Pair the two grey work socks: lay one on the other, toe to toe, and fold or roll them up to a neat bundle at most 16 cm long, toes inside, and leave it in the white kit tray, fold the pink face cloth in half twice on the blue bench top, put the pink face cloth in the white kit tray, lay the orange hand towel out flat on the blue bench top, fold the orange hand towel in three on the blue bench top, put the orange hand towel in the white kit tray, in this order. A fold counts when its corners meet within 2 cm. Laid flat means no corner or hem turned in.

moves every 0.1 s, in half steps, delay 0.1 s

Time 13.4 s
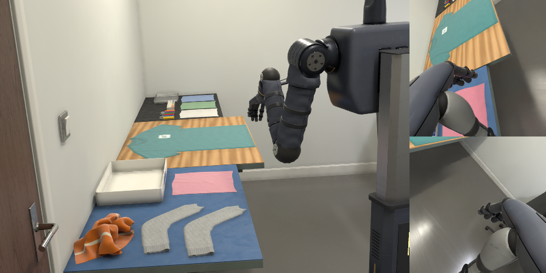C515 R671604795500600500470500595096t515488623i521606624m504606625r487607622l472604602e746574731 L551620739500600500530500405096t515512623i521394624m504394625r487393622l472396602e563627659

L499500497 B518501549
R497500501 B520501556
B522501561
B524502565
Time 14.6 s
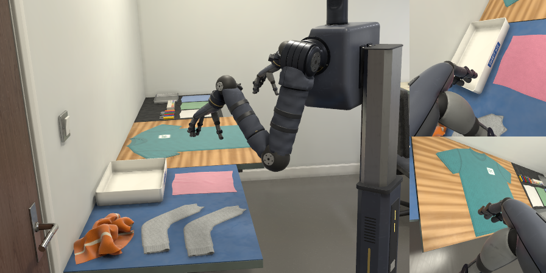C515 R553604812500600500418500557096t515488623i521606624m504606625r487607622l472604602e651574806 L492620693500600500582500443096t515512623i521394624m504394625r487393622l472396602e551627638

B528503578
B527503575
B526502572
R503500499 B525502568
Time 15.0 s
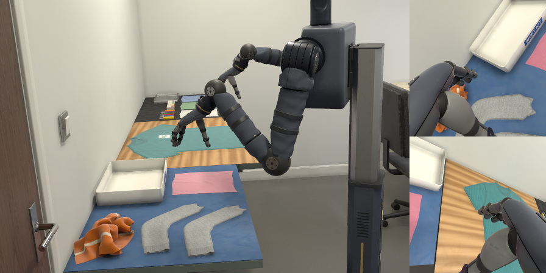C515 R510604798500600500406500535096t515488623i521606624m504606625r487607622l472604602e608574816 L480620668500600500594500465096t515512623i521394624m504394625r487393622l472396602e551627628

B524502566
L500500500 B523502562
B521502556
B518502551
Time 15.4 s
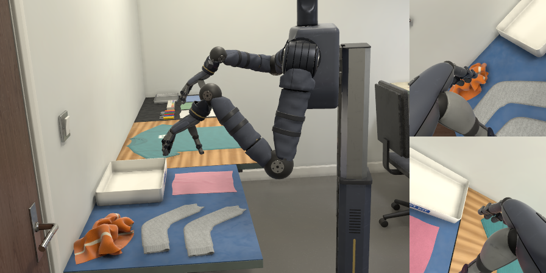C515 R479604779500600500401500516096t515488623i521606624m504606625r487607622l472604602e570574816 L475620646500600500599500484096t515512623i521394624m504394625r487393622l472396602e552627621

R504498500 B516502545
B514501539
B512501532
L501500503 B510501526
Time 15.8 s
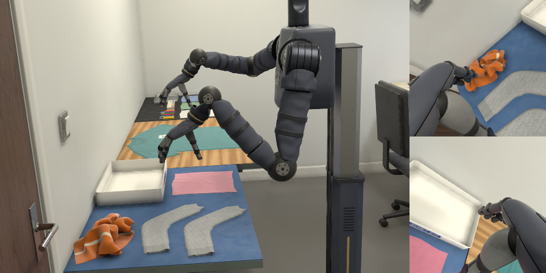C515 R461604764500600500400500503096t515488623i521606624m504606625r487607622l472604602e547574813 L474620631500600500600500496096t515512623i521394624m504394625r487393622l472396602e553627616

B507501520
B504501513
R505498503 L503498502 B501501507
hold
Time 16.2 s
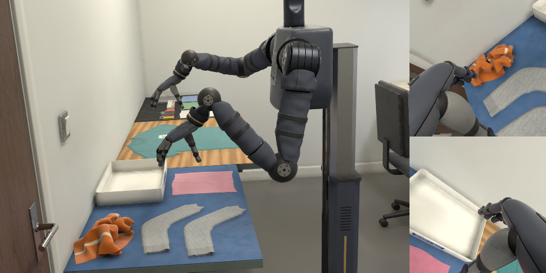C515 R456604759500600500400500500096t515488623i521606624m504606625r487607622l472604602e540573811 L473621627500600500600500500096t515512623i521394624m504394625r487393622l472396602e553627615

hold
hold
hold
hold
